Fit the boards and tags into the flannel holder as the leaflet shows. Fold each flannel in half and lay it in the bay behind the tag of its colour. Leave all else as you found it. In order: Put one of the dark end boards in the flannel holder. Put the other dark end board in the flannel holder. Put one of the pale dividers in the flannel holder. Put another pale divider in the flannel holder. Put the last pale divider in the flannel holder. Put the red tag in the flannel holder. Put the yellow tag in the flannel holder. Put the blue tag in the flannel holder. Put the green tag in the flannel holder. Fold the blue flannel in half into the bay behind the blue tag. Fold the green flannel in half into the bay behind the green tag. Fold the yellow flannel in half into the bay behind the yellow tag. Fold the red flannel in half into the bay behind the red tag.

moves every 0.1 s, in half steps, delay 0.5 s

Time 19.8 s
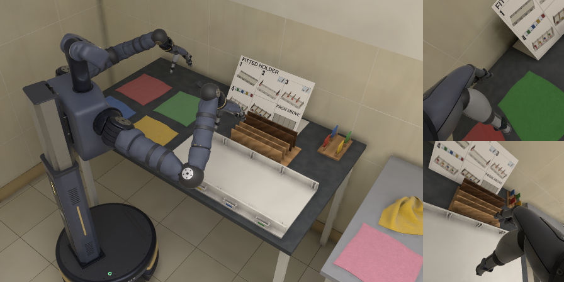C541 R520764588500600500578500562096t515488623i521606624m504606625r487607622l472604602e486763510 L465774709500600500422500438096t515512623i521394624m504394625r487393622l472396602e378764716

hold
R500494500 L500494500
R500480500e500482500 L500480500e500482500
R500464500e500464500 L500464500e500464500
R498454500e500456500 L498456500e500456500
R498456500e500458500 L498456500e500458500
R500462500e498458498 L500462500e498460500
R500478500e497470496 L500478500e500474500
Le500490500
R500500500
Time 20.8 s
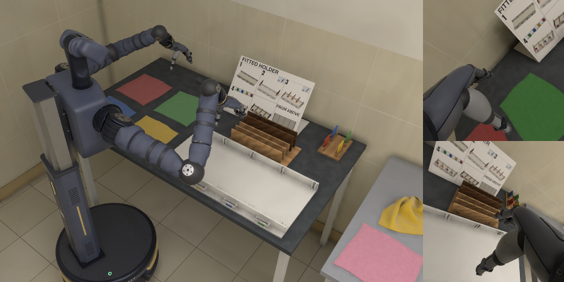C541 R520759588500600500578500562096t515488623i521606624m504606625r487607622l472604602e486759510 L465768709500600500422500438096t515512623i521394624m504394625r487393622l472396602e378760716

hold
hold
hold
B500500499
B500500494
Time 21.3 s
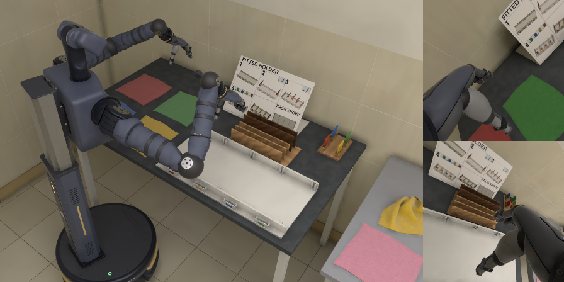C541 R520752588500600500578500562096t515488623i521606624m504606625r487607622l472604602e486751510 L465762709500600500422500438096t515512623i521394624m504394625r487393622l472396602e378752716

B500500486
B500500477
R500500496 L502498496 B500500470
B500500463
B500500457
R500500498 B500500451
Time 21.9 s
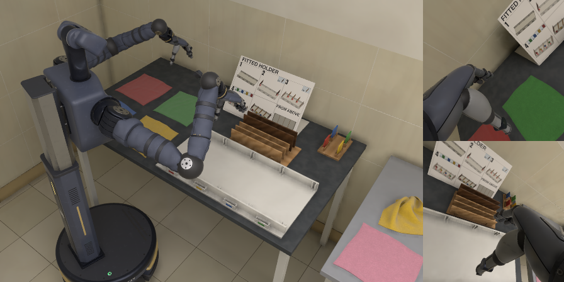C541 R520752586500600500579500561096t515488623i521606624m504606625r487607622l472604602e485751508 L467762707500600500421500439096t515512623i521394624m504394625r487393622l472396602e380751716

L500500498 B500500445
B500500439
R498500498 B500500434
B500500430
B500500426
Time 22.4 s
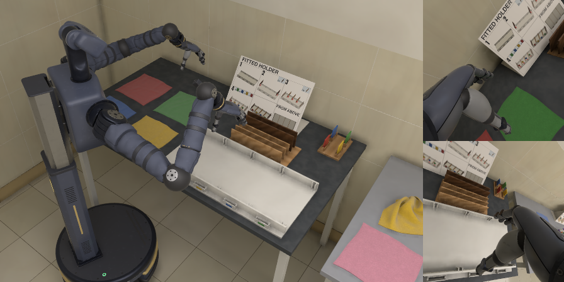C541 R518752562500600500588500548096t515488623i521606624m504606625r487607622l472604602e471751491 L484762690500600500412500452096t515512623i521394624m504394625r487393622l472396602e400751712

L500500500 B500500423
B500500421
B500500420
B500500419
R498498500 B500500418
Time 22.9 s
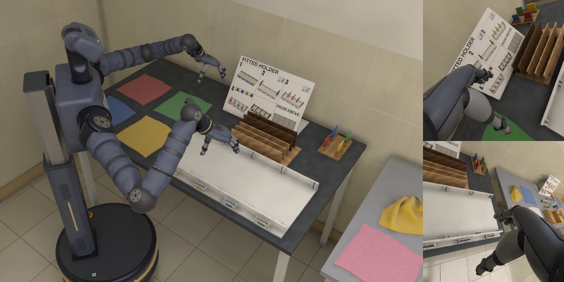C541 R509752528500600500596500527096t515488623i521606624m504606625r487607622l472604602e450750471 L506762660500600500404500473096t515512623i521394624m504394625r487393622l472396602e425751703

L498498500 B500500419
B500500420
B500500422
B500500425
B500500429
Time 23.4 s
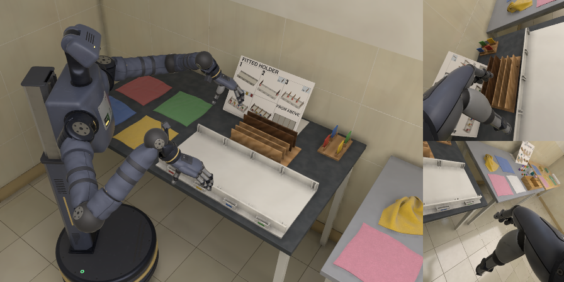C541 R485752488500600500600500496096t515488623i521606624m504606625r487607622l472604602e412750452 L522762615500600500400500504096t515512623i521394624m504394625r487393622l472396602e458751680

B500500433
B500500437
L500500502 B500500443
B500500449
R502500502 L502500502 B500500455
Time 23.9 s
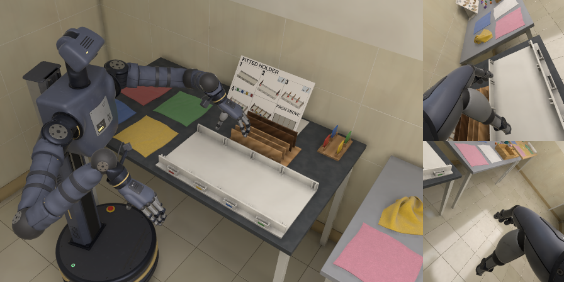C541 R446752455500600500593500464096t515488623i521606624m504606625r487607622l472604602e361750445 L523762563500600500407500536096t515512623i521394624m504394625r487393622l472396602e485751642

B500500461
L502500502 B500500468
B500500476
R502498500 B500500484
R504498502 L501500504 B500500491
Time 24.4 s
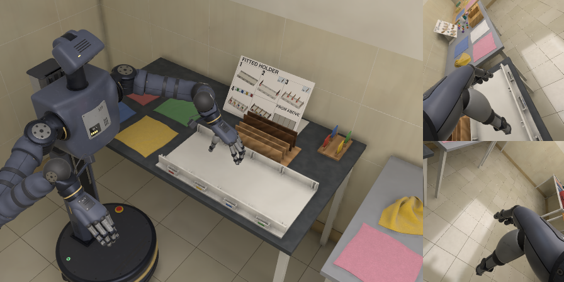C541 R417752441500600500583500445096t515488623i521606624m504606625r487607622l472604602e332750449 L515762530500600500417500555096t515512623i521394624m504394625r487393622l472396602e494751616

R504500502 B501500497
B506500500
B514500501
B521500501
B528500501
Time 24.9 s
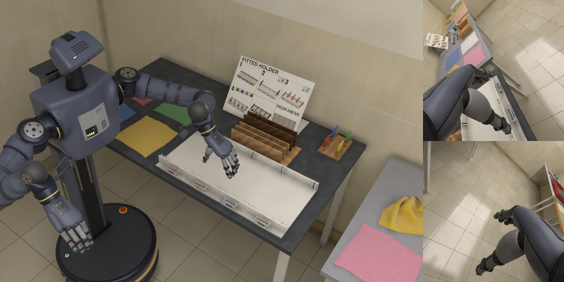C541 R405752438500600500579500438096t515488623i521606624m504606625r487607622l472604602e321751453 L510762518500600500421500562096t515512623i521394624m504394625r487393622l472396602e497751605

B535500500
B542500500
B548500500
B553500501
B558500501
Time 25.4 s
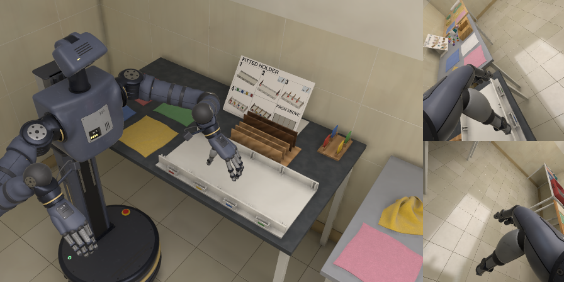C541 R410752433500600500579500438096t515488623i521606624m504606625r487607622l472604602e325751449 L515762514500600500421500562096t515512623i521394624m504394625r487393622l472396602e501751602

B562500500
B564500500
B567500500
B569500501
B570500501
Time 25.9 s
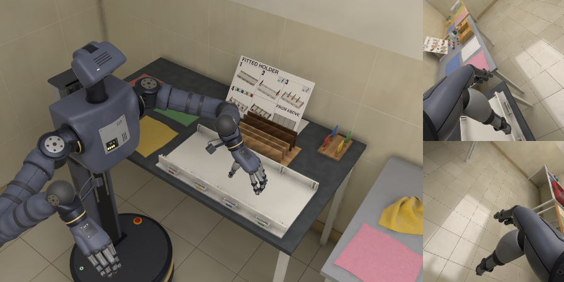C541 R434752415500600500579500438096t515488623i521606624m504606625r487607622l472604602e350751430 L538762496500600500421500562096t515512623i521394624m504394625r487393622l472396602e525751583

B570500500
B569500500
B567500500
B565500500
B562500500
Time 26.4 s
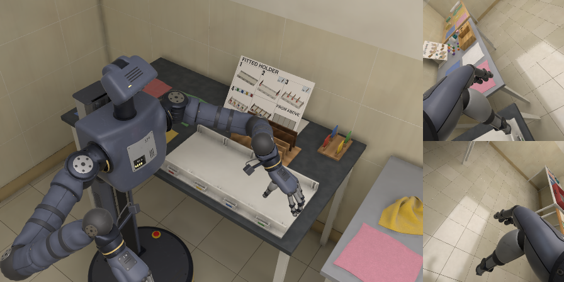C541 R460752394500600500579500438096t515488623i521606624m504606625r487607622l472604602e373751411 L565762476500600500421500562096t515512623i521394624m504394625r487393622l472396602e548751564

B558500501
B553500501
B547500500
B541500500
B536500500
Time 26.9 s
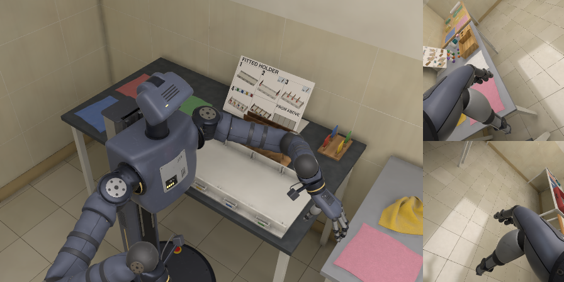C541 R490752371500600500579500438096t515488623i521606624m504606625r487607622l472604602e403751388 L595762452500600500421500562096t515512623i521394624m504394625r487393622l472396602e578751541

B529500500
B521500500
B514500500
B507500500
B502500502
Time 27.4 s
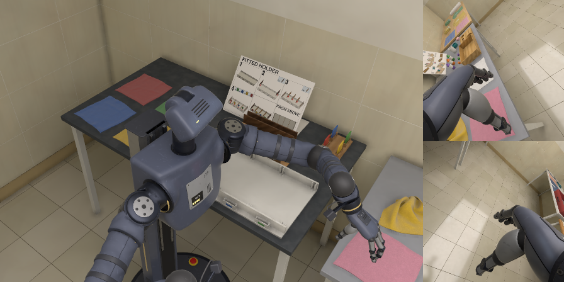C541 R513752353500600500579500438096t515488623i521606624m504606625r487607622l472604602e429751368 L617762435500600500421500562096t515512623i521394624m504394625r487393622l472396602e604751521

B500500507
B499500514
B499500521
L502500502 B500500528
L501500504 B500500534
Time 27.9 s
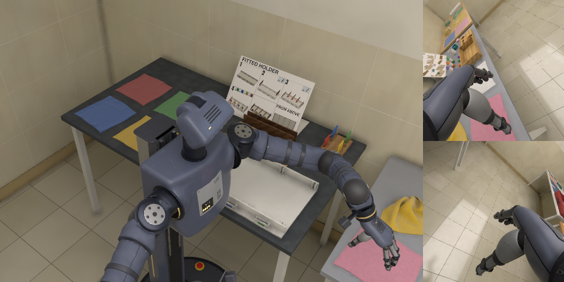C541 R519752349500600500579500438096t515488623i521606624m504606625r487607622l472604602e434751364 L623762431500600500421500562096t515512623i521394624m504394625r487393622l472396602e609751517

R502500500 B500500540
R502500502 B500500545
B500500550
B500500556
L500500502 B500500561
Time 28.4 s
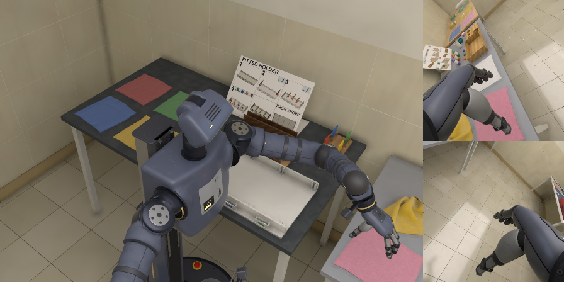C541 R529752353500600500583500445096t515488623i521606624m504606625r487607622l472604602e442751361 L627762442500600500417500555096t515512623i521394624m504394625r487393622l472396602e607751525

R502498502 B500500565
B500500568
L500500502 B500500572
B500500575
B500500578
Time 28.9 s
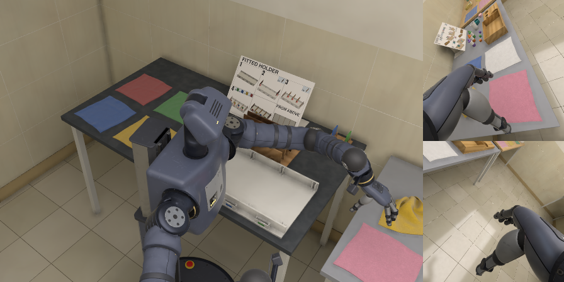C541 R560752367500600500593500464096t515488623i521606624m504606625r487607622l472604602e475751356 L635762475500600500407500536096t515512623i521394624m504394625r487393622l472396602e597752554

B500500580
B500500581
B500500582
B500500583
B500500583
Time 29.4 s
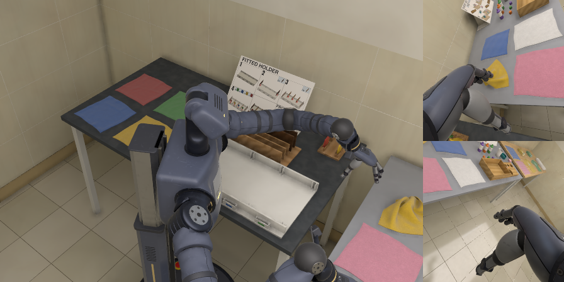C541 R593752395500600500600500491096t515488623i521606624m504606625r487607622l472604602e515751361 L635762520500600500400500509096t515512623i521394624m504394625r487393622l472396602e577752585

B500500583
B500500582
B500500580
B500500577
B500500574
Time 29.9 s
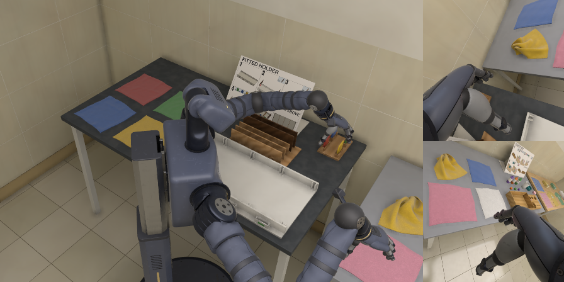C541 R619752435500600500597500523096t515488623i521606624m504606625r487607622l472604602e556751379 L620762568500600500403500477096t515512623i521394624m504394625r487393622l472396602e544752611

B500500571
B500500568
B500500564
B500500559
B500500554
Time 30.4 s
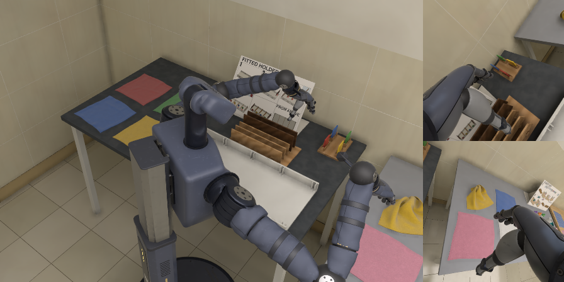C541 R631752480500600500586500551096t515488623i521606624m504606625r487607622l472604602e588751407 L592762607500600500414500449096t515512623i521394624m504394625r487393622l472396602e507752625

R500500498 B500500549
B500500544
R500500498 B500500538
L502500498 B500500532
B500500525
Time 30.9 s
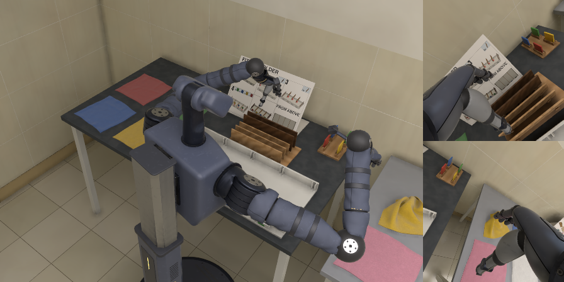C541 R631752514500600500572500569096t515488623i521606624m504606625r487607622l472604602e604751430 L565762629500600500428500431096t515512623i521394624m504394625r487393622l472396602e480752628

R500500498 B500500519
B500500512
R500500496 L502498498 B500500506
hold
hold
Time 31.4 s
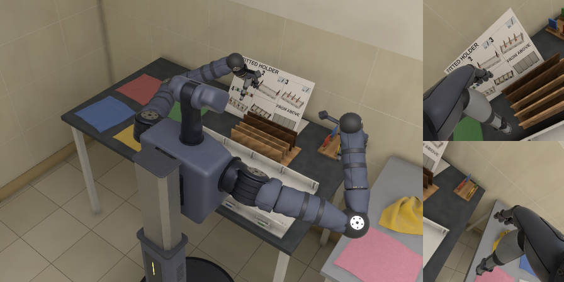C541 R627752538500600500560500580096t515488623i521606624m504606625r487607622l472604602e613751453 L543762641500600500439500420096t515512623i521394624m504394625r487393622l472396602e457752626

hold
hold
L508508499t500499500i500501500m500502500r500502500l500501501
L518520498t500490501i500510501m500510500r500510500l500507504
L533532496t500488501i500513501m500512500r500512500l500508504
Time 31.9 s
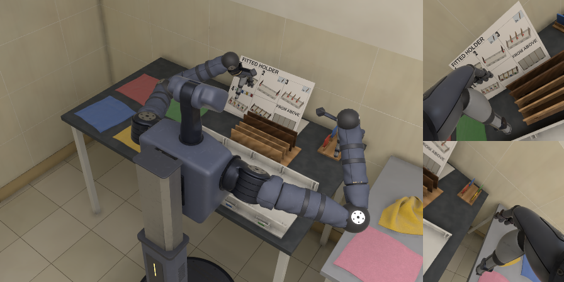C541 R626752541500600500559500581096t515488623i521606624m504606625r487607622l472604602e614751456 L540762642500600500441500419096t515512623i521394624m504394625r487393622l472396602e454751625

L543542495t500486501i500513501m500512500r500512500l501508504
L549550494t500487500i500512500m500512500r500512500l501508503
L553554495t500488500i500511500m500512500r500512500l500508503
L555554495500502500500t500488500i500510500m500512500r500512500l500509502
L555556493t500489500i500511500m500512500r500512500l500514501
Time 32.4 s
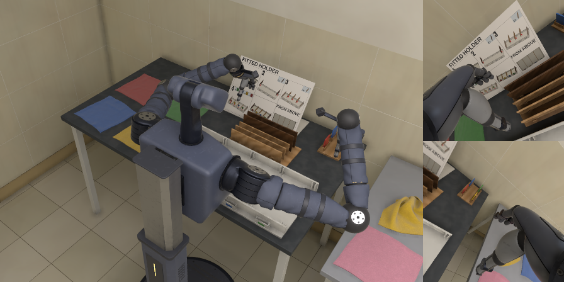C541 R626752541500600500559500581096t515488623i521606624m504606625r487607622l472604602e614751456 L543765642500600500441500419090t515506624i521402625m504400625r488400622l472400605e456752625

L555556493t500490500i500512500m500512500r500512500
L555554495t500491500i500508500m500511500r500511500l500509499
L549548494t500493500i500506500m500505500r500505500l500508500
L543542495t500497500m500503500r500503500l500504500
L531530496t500501500l500504500
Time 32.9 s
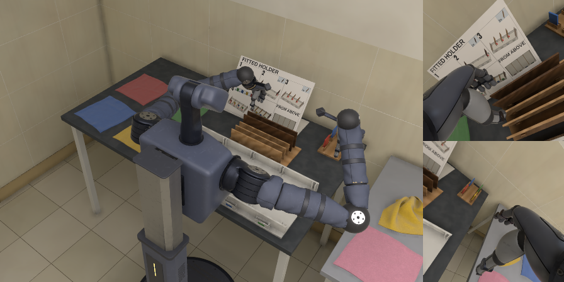C541 R626752541500600500559500581096t515488623i521606624m504606625r487607622l472604602e614751456 L559781640499600499441499420047t515484625i521422626m504422625r488421622l473417610e468759621

L521520497t500493498i500505499m500503499
L508510499t500498500i500501500m500501500l500501500
L502504500500502498500
Li500498500
hold
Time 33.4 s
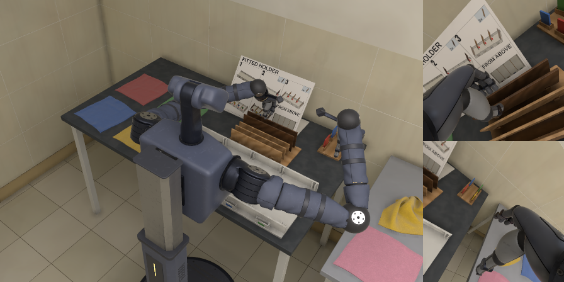C541 R626752541500600500559500581096t515488623i521606624m504606625r487607622l472604602e614751456 L571793638499600499441499420029t515475625i521432626m504432625r488431622l473429609e477763616

hold
hold
hold
L498512498t500494500i500504500m500505500r500505500l500505500
L498526498e496508500
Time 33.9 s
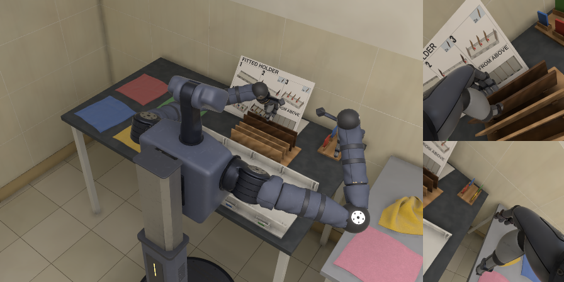C541 R626752541500600500559500581096t515488623i521606624m504606625r487607622l472604602e614751456 L573795638500600500440500420026t515474625i521433625m504433625r488432622l472430609e479764615

L500534500i500505500m500504500r500505500l500505500e496508500
L500532500500498500500t500495499r500502500
L498530500t501488496i500506498m500504498
L500524500t500501500i500501500m500501500
L498520500
L500520500
L500520500i500499500m500499500
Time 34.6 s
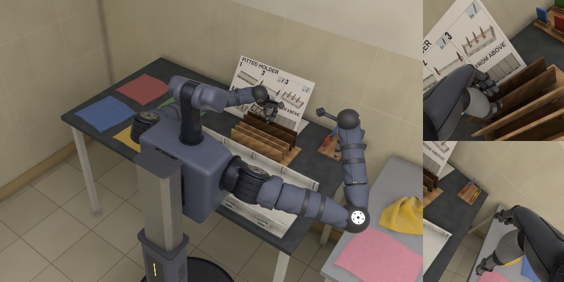C541 R626752541500600500559500581096t515488623i521606624m504606625r487607622l472604602e614751456 L573801638500600500440500420015t515468625i521437625m504438625r488437622l472435609e478766614

L500518500
L500510500
hold
hold
hold
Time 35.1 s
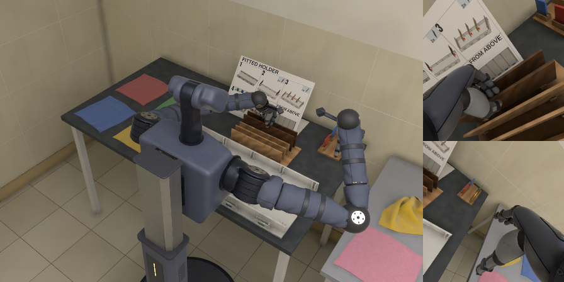C541 R626752541500600500559500581096t515488623i521606624m504606625r487607622l472604602e614751456 L573807638500600500441500420014t515468624i521439625m504439625r488438622l472436609e478769613

hold
hold
L498498500
hold
hold
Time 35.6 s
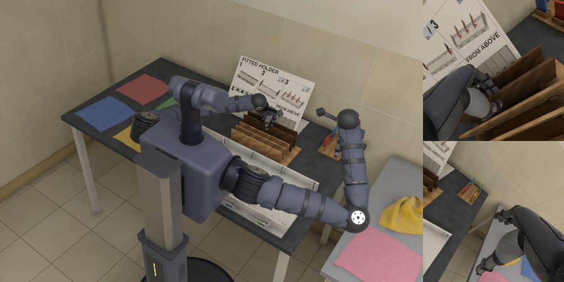C541 R626752541500600500559500581096t515488623i521606624m504606625r487607622l472604602e614751456 L573809638500600500441500420015t515468624i521438625m504438625r488438622l472436609e478770613

hold
L500502502t500496500i500503500m500504500r500504500l500505500
L500502504t500495500i500504500m500505500r500505500
L501502504t500495500i500504500m500505500r500505500l500506500
Lt500496500i500504500m500505500r500505500l500506500
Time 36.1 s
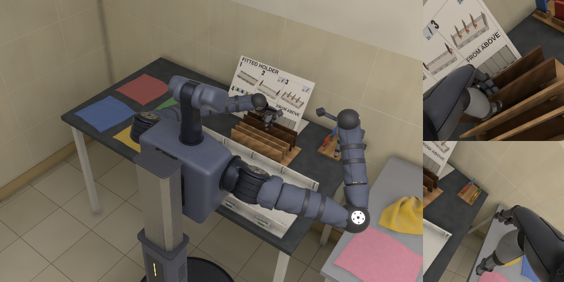C541 R626752541500600500559500581096t515488623i521606624m504606625r487607622l472604602e614751456 L573809638500600500441500420015t515468624i521438625m504438625r488438622l472436609e477770613

L500500502t500496500i500504500m500505500r500505500l500506500
Lt500501500i500505500m500500499r500505500
Li500505500m500499499r500501499
Lt501490497i500503499m500503499r500502499l500502500
Lt503473490i499509496m500508498r500503499
Lt505461480i498517491m501511495r501504498
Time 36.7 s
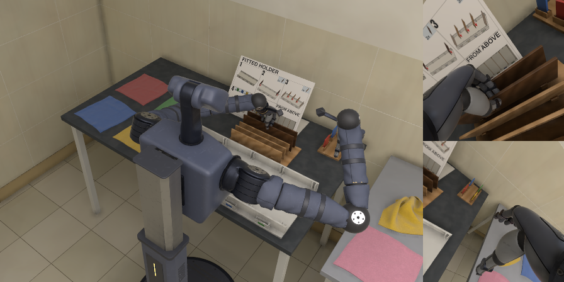C541 R626752541500600500559500581096t515488623i521606624m504606625r487607622l472604602e614751456 L573809639500600500441500420005t515463625i521443625m504444626r488444622l472443610e478770613

L500500500t505459477i498520489m501512494r501507497
Li496521489m501513493l501501500
Li493520490m500512494
hold
hold
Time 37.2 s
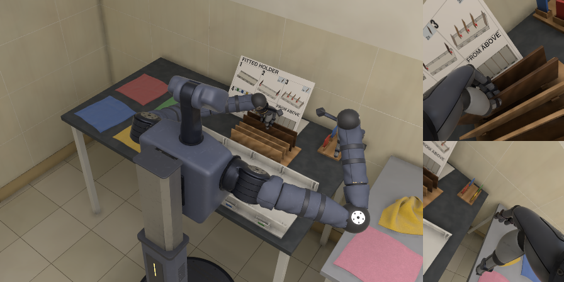C541 R626752541500600500559500581096t515488623i521606624m504606625r487607622l472604602e614751456 L573809639500600500441500420001t515462624i521446626m504446625r487446622l472448610e478770613

L498490500
L498482500
L500474500
L500472500
L500468500
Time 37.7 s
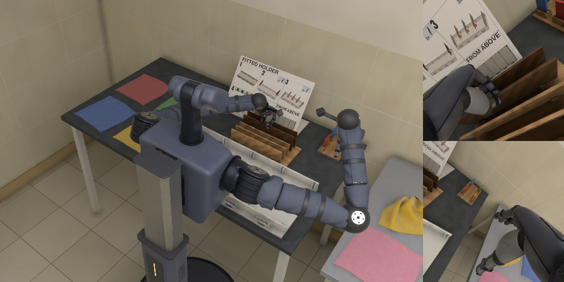C541 R626752541500600500559500581096t515488623i521606624m504606625r487607622l472604602e614751456 L573809639500600500440500420000t515461624i520446625m503446625r487446622l473449610e478770613

L500464498
L500454498t506462478i499523488m502513493
L500444500
L500440500
L500444500e505468507
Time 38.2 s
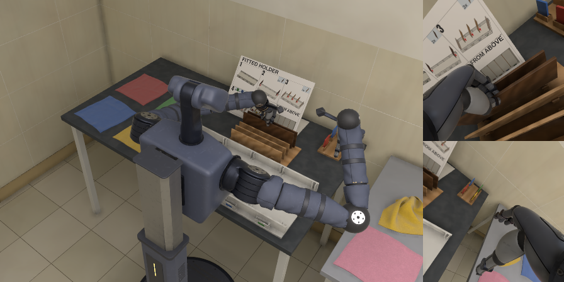C541 R626752541500600500559500581096t515488623i521606624m504606625r487607622l472604602e614751456 L573804639500600500440500420000t515461624i520446625m503446625r487447622l473449610e478767614

L500456500t503462478i498525487e503472506
L498470500
L498486500
hold
hold
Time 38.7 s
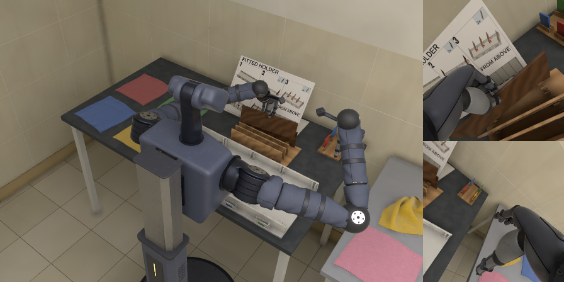C541 R626752541500600500559500581096t515488623i521606624m504606625r487607622l472604602e614751456 L573790639500600500441500420000t517460624i521444626m501448625r488450620l473449610e480760616

L492498499500504500500
L484498498500508500500t502463479m504512493r501502499
L476500497500512498500
L468500496500514498500
L460500495500518500500m497511494r500501500
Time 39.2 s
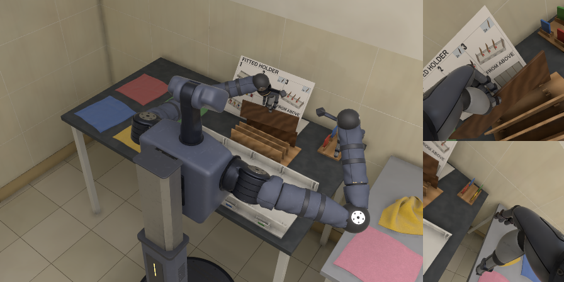C541 R626752541500600500559500581096t515488623i521606624m504606625r487607622l472604602e614751456 L573785639500600500441500420000t517460624i521444626m501448625r488450620l473449610e480758616

L455498492498522500500
L449498492498526500500
L447500491498526498500t502463479m502513493r500503499
L446500493498526498500
L446500493498528500500
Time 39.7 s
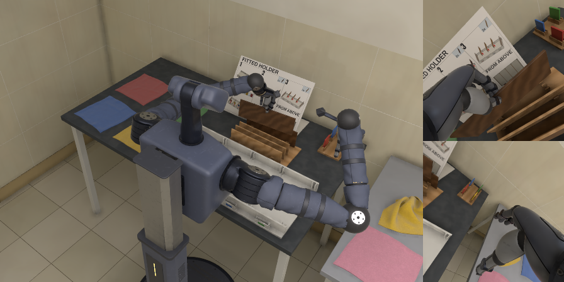C541 R626752541500600500559500581096t515488623i521606624m504606625r487607622l472604602e614751456 L567785638501600500433501426000t517460624i521445626m508447625r488450621l473449610e471761619

L447498491498528500500m496512494r501504499
L447498491498526500500
L446498493500526498500
L447500491498526498500m501513492r501504498
L447500491498526500500e442492499
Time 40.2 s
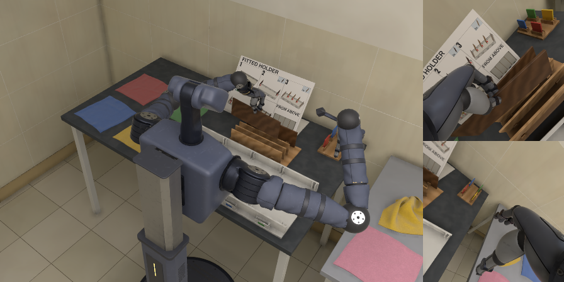C541 R626752541500600500559500581096t515488623i521606624m504606625r487607622l472604602e614751456 L554785636502600499418501443000t517460624i521445626m509447625r487450621l473449610e457763622

L446500493498526500500
L446498493498526500500
L447498491498528498500
L447500491498528498500
L446500493498526500500
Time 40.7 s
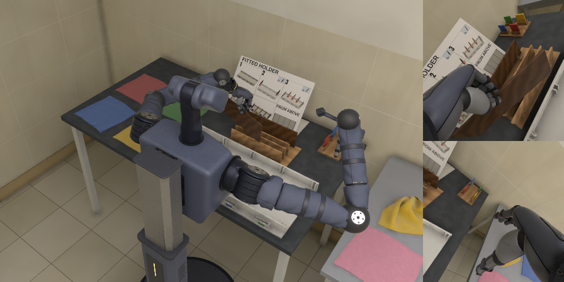C541 R626752541500600500559500581096t515488623i521606624m504606625r487607622l472604602e614751456 L538785634503600497405502468000t516460624i521445626m503448625r488450621l473449610e437764623

L446500493498526500500t501463479
L447498491500526500500
L447500491500526500500
L447502491498526500500
L447506491498528500500
